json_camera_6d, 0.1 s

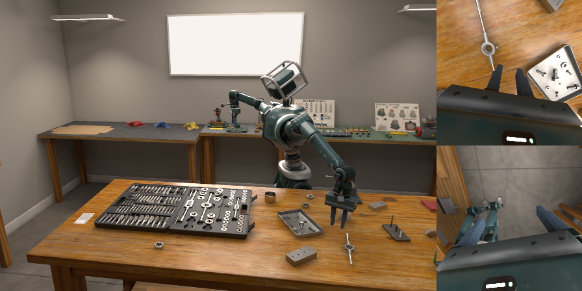R 116 -160 2290, 1 96 28, -7 -28 96, 110. L 481 314 1264, -4 97 24, -79 -18 58, 29. Base. Camera 756, -1 -96 -29
{"right": {"position": [0.116, -0.160, 2.290], "rotation": [-0.998, 0.026, -0.061, -0.066, -0.283, 0.957], "gripper": 0.110}, "left": {"position": [0.481, 0.314, 1.264], "rotation": [-0.606, 0.164, -0.778, -0.794, -0.178, 0.581], "gripper": 0.029}, "base": [0.000, 0.000, 0.000]}

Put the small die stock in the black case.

{"right": {"position": [0.116, -0.160, 2.290], "rotation": [-0.998, 0.025, -0.061, -0.066, -0.284, 0.957], "gripper": 0.110}, "left": {"position": [0.502, 0.321, 1.252], "rotation": [-0.490, 0.205, -0.847, -0.871, -0.142, 0.470], "gripper": 0.029}, "base": [0.000, 0.000, 0.000]}
